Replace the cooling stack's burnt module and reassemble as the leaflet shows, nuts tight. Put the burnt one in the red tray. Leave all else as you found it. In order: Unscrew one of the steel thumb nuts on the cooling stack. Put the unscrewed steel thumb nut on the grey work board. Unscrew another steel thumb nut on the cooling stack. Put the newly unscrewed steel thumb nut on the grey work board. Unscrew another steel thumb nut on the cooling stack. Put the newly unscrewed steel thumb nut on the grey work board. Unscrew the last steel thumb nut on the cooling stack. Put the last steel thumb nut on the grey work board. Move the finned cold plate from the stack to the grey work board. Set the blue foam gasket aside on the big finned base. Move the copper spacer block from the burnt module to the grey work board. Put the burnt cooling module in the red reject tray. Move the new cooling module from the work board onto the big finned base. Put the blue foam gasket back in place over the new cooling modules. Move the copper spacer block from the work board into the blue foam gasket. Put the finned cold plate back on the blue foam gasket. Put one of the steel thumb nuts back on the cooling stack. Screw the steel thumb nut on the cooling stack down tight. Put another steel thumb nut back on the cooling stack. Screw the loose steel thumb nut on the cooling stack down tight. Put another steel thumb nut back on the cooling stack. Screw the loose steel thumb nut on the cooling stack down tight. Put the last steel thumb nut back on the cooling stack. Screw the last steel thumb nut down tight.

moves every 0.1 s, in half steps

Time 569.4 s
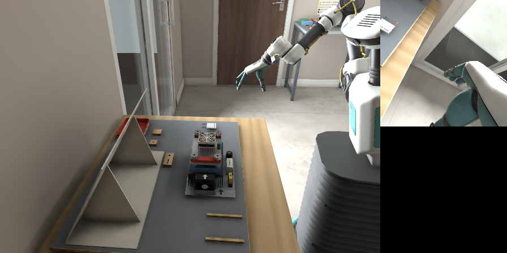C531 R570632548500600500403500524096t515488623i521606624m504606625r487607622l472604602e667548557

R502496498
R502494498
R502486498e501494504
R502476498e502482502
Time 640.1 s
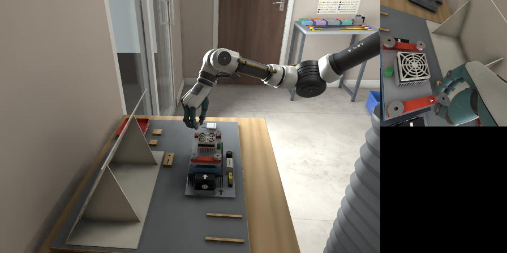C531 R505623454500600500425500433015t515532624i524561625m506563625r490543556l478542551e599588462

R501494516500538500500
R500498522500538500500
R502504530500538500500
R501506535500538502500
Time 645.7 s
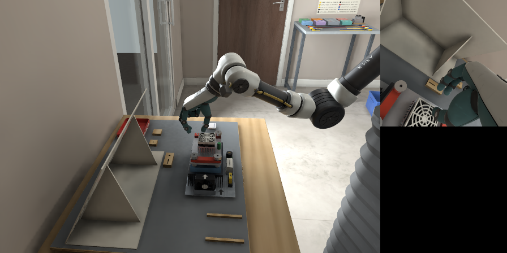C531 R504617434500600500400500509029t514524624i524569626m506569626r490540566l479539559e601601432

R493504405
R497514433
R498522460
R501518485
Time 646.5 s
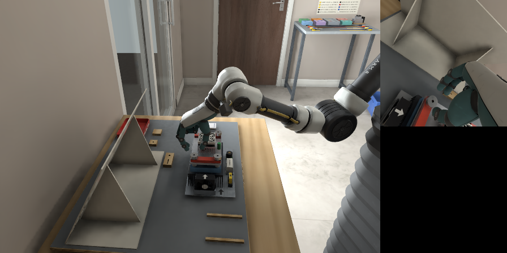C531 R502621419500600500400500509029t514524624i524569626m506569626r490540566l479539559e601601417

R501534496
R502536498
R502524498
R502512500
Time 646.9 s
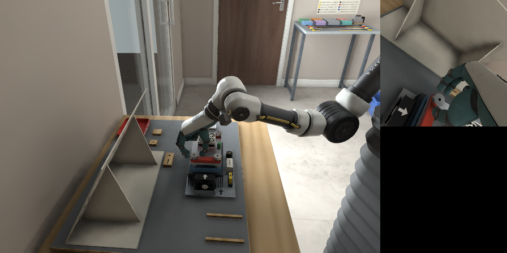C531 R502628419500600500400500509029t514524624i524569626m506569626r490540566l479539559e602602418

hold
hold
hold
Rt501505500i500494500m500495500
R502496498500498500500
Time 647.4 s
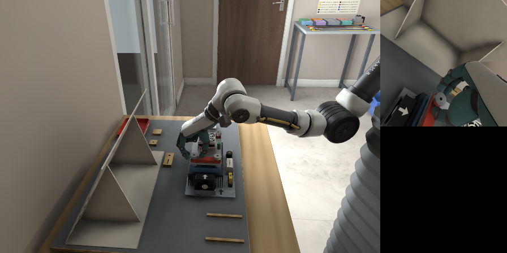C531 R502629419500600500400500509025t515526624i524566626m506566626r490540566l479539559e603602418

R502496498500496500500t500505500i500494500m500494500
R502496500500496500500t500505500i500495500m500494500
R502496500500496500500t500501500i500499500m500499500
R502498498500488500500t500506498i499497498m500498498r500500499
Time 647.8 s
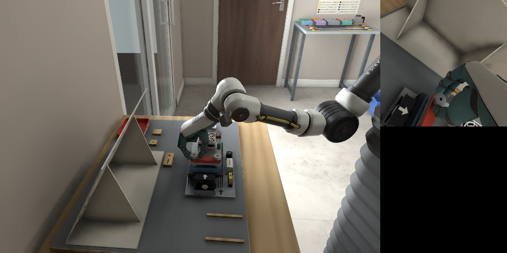C531 R502629419500600500400500506018t515529625i524562626m506562626r490540566l479539559e603602418

R502498498500458500500t501512496i499494497m500496497r500500497l501501498
R504496499500426500500t501514496i499493498m500495498
R502496500498410500500r500500497l501501497
R502496500498404500500i499492498m500495498r500500497
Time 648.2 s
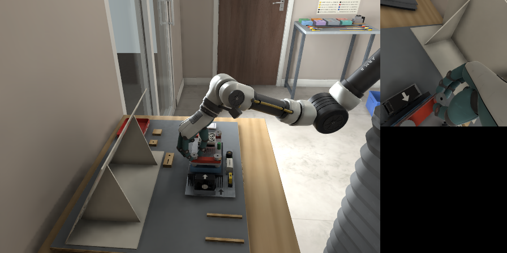C531 R502629419501600500411501455015t516531624i524562625m506561625r490540563l479540556e600601428

R502496498498404500500l500500498
R502496498498410500500r500500497l500500498
R502494498498442502500
R502494498498476502500t499512497r500501497l500501498
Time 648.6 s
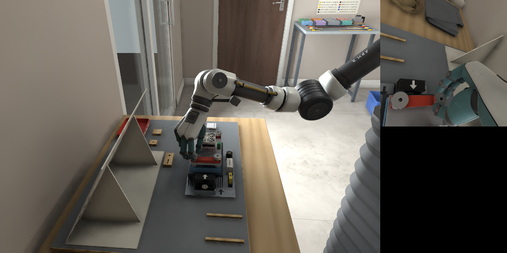C531 R502629419500600500444500417015t517531624i524561625m506560624r490540560l479540554e591593435

hold
Rm500496499r500501498l500501498
hold
Rt498512496r500501498l500501498
hold
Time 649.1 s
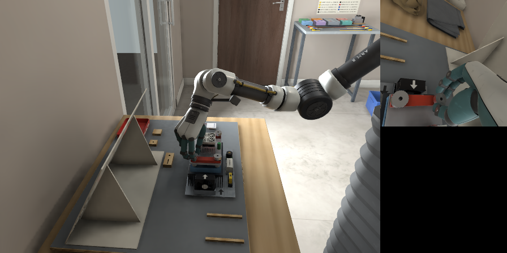C531 R502629419500600500445500417015t516531624i524561625m506561625r490541557l478541552e591593436

hold
Rr499501499
hold
hold
R502494498500502500500t499506498i499496499m500498499
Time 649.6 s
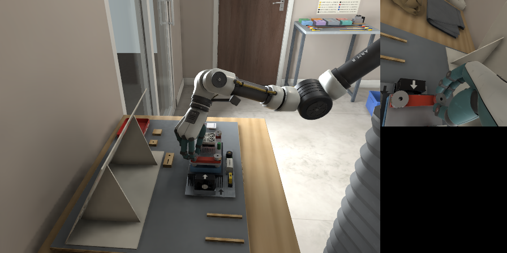C531 R502629419500600500445500417015t516531624i524561625m506561625r490543556l478542551e591593436

R502494498500512500500t500501500i500501500m500500501r501500500
R502496498500546500500t500498500i500502500m500502500
R502496498502584500500t500498500i500503500m500503500
R504498497502604500500
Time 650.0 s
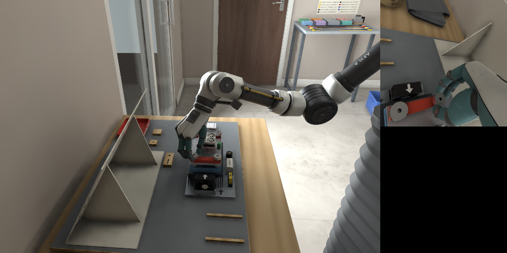C531 R502629419500600500421500438020t515528624i524563625m506562625r491542556l478542551e596598433

R503496495500608500500
R504498497500610500500i500502500m500502500r500499501l500500501
R502498498502608500500r499499502l500499501
R502500500502608500500
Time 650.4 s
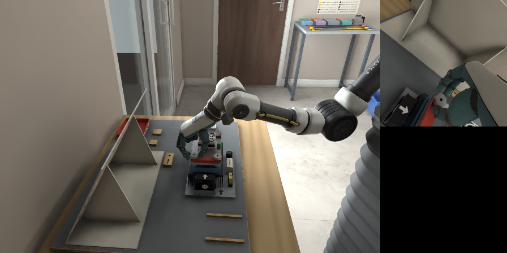C531 R502629418500600499401500510023t516527624i524566625m506565625r491542557l478542551e602602418

R502498500502610500500r500499502l500499501
R502498500502608500500r500499506l501498505
R504498497504608497500t499500500m500501500r500499505
R504496497504608497500l500500504
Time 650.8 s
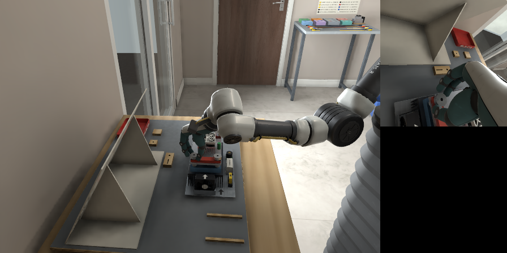C531 R502629418500600499437501578023t516527624i524566625m506565625r490540562l479539556e596596405

R504494497502602500500r500500502l500500503
R504496499502566500500r500500502
R504496501502524500500r500500502
Rr500500502l501500501
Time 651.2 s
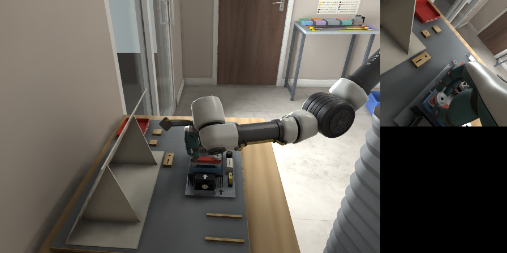C531 R501629418500600500480500598024t515527624i524566625m506566625r490540564l478539558e587587402

hold
hold
Rl500500501
R502498498
R502498498
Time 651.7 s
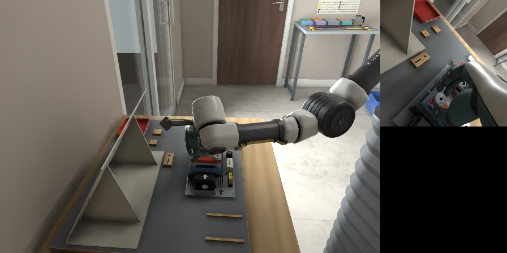C531 R502629419500600500480500598024t515527624i524566625m506566625r490540566l479539559e587587402

hold
hold
Rt500504500i499495500m500495500
R504498499500498500500
R504498499500496500500t500504500i500494500
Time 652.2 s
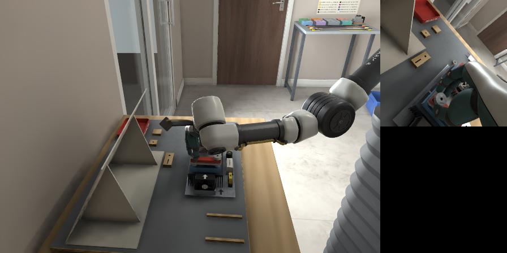C531 R502629418500600500479500598018t515530624i524563626m506563625r490540566l479539560e587587402

R502496500500488500500t501500500i500499500m501500500
R502496498500454500500t501506499i499497499m500498499r500500499l500500499
R502498498500416500500t501511497i499495498m500496498r500500497l500500497
R504498499500396500500t500512497i499495498m500494498l501500497
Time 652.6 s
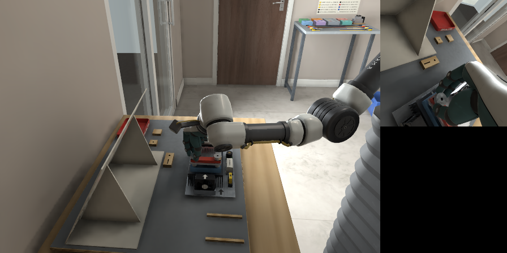C531 R502629418500600499450501587016t516531624i523561625m506563625r490540565l479539559e594593404

R504496499500392500500t500512496i499495498m500493497r500500497
R502496500500394502500t499512496i499495498r500500497l501501497
R502496500500394502500
R502496500500392502500r500500497
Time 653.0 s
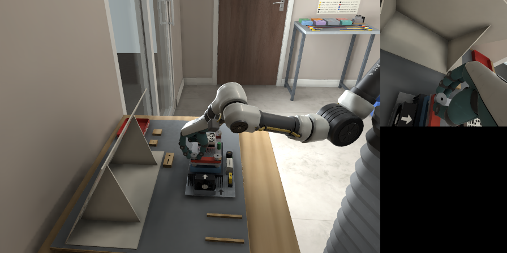C531 R502629418501600500404500527015t516532624i523561625m506562625r490540561l479540555e602602414

R502496500498392500500r500500497l500500498
R502496500498392500500
R500496500498392500500r500501498l500500498
R500496498498392500500
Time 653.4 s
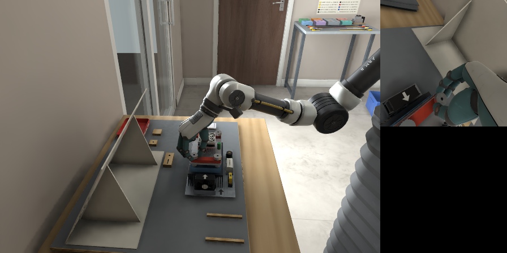C531 R502629419500600501412500453015t516531624i523561625m506562625r490540558l479540553e599600430

R500494498498398500500
R500494498498434500500t498512496r499501499l500501499
hold
hold
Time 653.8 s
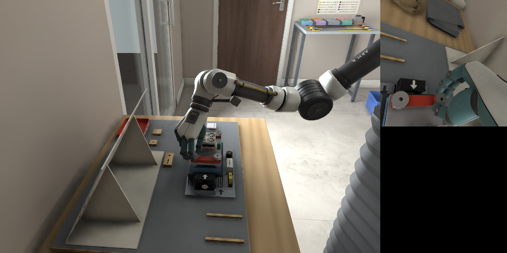C531 R502629419499600500444500417015t517531624i523561625m506562625r490541557l479541552e591593435

R502494498500500498500t497512496m500495498r500501499l500501499
hold
hold
R500496498500502500500t498509497i500497499m500496498
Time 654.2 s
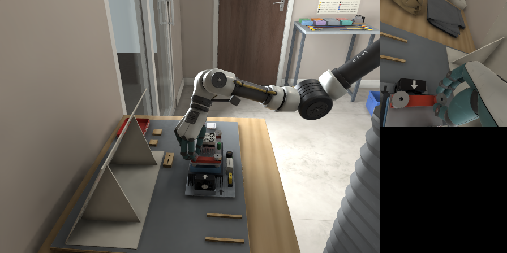C531 R502629419500600500445500417015t516531624i523560625m506562625r490542556l478542551e591593435

R500496500500512500500t499503500i500499500m500499500
R502496498500548500500t500499500i500501500m500501500
R502496498500584500500t500498500i500502500m500502500
R502496500500604500500
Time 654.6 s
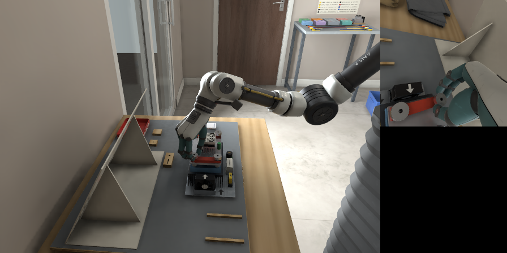C531 R502629418500600500428500431018t515529624i524562625m506563625r490542556l478542551e597598433

R502496500500608500500
R502498498502610500500t501501500
R502498498502610500500
R504498497502610500500t500501500
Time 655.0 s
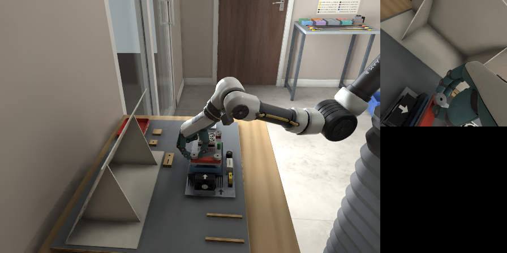C531 R502629419500600499401500510020t516528624i524563625m506564625r490542556l478542551e602602418

R504498497502610500500
R502496498502610500500
R502496498502610500500
R502496498502610500500
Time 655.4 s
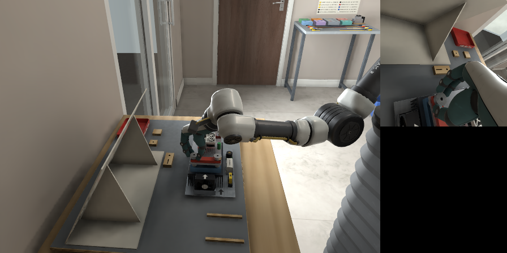C531 R502629419500600499430501571020t516529624i524563625m506564625r490542556l478542551e597596405

R502496498502600498500i499500500
R504494499504564497500
R504494499502526500500
hold
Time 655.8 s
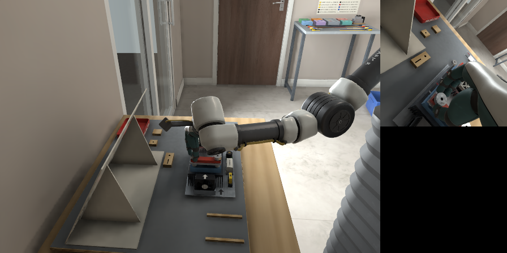C531 R502629418500600500480500598020t515529624i523563625m506565625r490542556l478542551e587587402

R504496499500500500500
hold
Rt500504501i501502501m500496501r500498510l501497509
R502496498500498500500
